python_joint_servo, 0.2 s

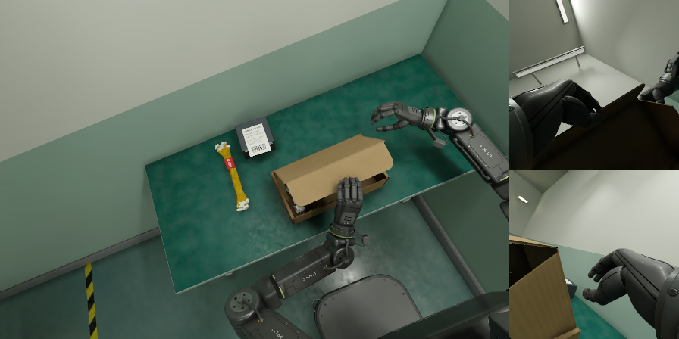R joints 35 38 -22 82 -59 46 130, 610 -168 185, 26 78 -57, 55 36 75, 20, tips 12 23 104, 18 56 106, 3 56 105, -10 56 102, -23 58 92. L joints 50 38 -92 118 -85 -61 111, 470 -15 203, 88 -47 -6, 3 18 -98, 0, tips 13 -34 104, 18 -46 106, 3 -47 104, -11 -44 103, -23 -43 92. Torso joints 686. Base. Camera 258 233 1002, 41 -1 -91, -35 -93 -14
right.servo_j([0.606, 0.660, -0.384, 1.437, -1.037, 0.809, 2.265])
right.gripper.move(0.020)
right.move_thumb(0.012, 0.023, 0.104)
right.move_index(0.018, 0.056, 0.106)
right.move_middle(0.003, 0.056, 0.105)
right.move_ring(-0.010, 0.056, 0.102)
right.move_little(-0.023, 0.058, 0.092)
left.servo_j([0.870, 0.670, -1.599, 2.065, -1.486, -1.062, 1.932])
left.gripper.move(0.000)
left.move_thumb(0.013, -0.034, 0.104)
left.move_index(0.018, -0.046, 0.106)
left.move_middle(0.003, -0.047, 0.104)
left.move_ring(-0.011, -0.044, 0.103)
left.move_little(-0.023, -0.043, 0.092)
torso.move(0.686)
base.move(0.000, 0.000, 0.000)

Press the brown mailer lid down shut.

right.servo_j([0.810, 0.594, -0.536, 1.297, -1.148, 0.985, 2.134])
right.move_little(-0.023, 0.059, 0.092)
left.servo_j([0.871, 0.667, -1.599, 2.058, -1.484, -1.060, 1.935])
left.move_thumb(0.013, -0.042, 0.101)
left.move_index(0.017, -0.039, 0.103)
left.move_middle(0.003, -0.045, 0.104)
left.move_ring(-0.010, -0.042, 0.102)
left.move_little(-0.023, -0.044, 0.091)
